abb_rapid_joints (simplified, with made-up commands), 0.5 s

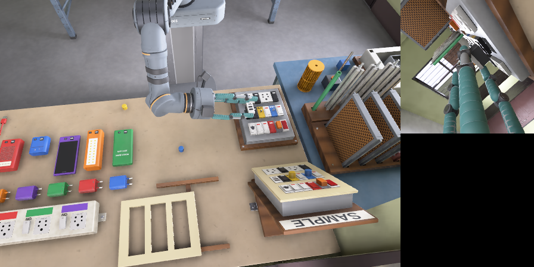R joints 26 -22 64 89 51 97 -92, 613 193 99, 0 98 -22, 2 -22 -98, 52. Torso joints 639. Base. Camera 1081 -36 773, -49 7 -87, 13 99 1
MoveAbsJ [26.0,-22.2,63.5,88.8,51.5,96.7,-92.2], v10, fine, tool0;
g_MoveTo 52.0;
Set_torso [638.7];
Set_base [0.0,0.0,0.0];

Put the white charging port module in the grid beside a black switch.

MoveAbsJ [25.9,-22.2,64.1,88.5,51.4,96.7,-92.3], v10, fine, tool0;
g_MoveTo 43.8;
Set_base [0.0,-0.2,0.0];
